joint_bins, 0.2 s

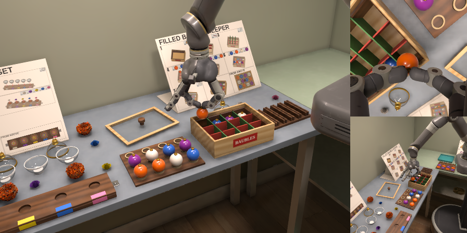R joints -36 38 -23 110 13 43 -44, 548 148 916, -1 0 -100, 86 51 -1, 2, tips 0 -14 158, 30 108 170, 0 11 161, -30 107 171. Torso joints 821. Base. Camera -213 811 1455, 70 -51 -49, -62 -78 -7

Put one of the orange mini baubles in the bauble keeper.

131 131 130 129 131 123 126 0 128 128 128 128 128 128 128 128 128 128 128 128 128 128 128 128
